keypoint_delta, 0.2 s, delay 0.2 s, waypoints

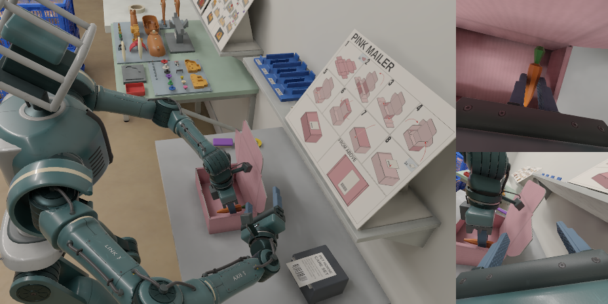R 141 771 734, 6 0 100, 68 -73 -4, 86. L 68 920 835, 27 96 7, 24 0 -97, 21. Base. Camera 981, 4 64 77, 100 -6 0

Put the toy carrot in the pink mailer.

R500499500500501501499501501 L499539503497500518507500478 B500500500
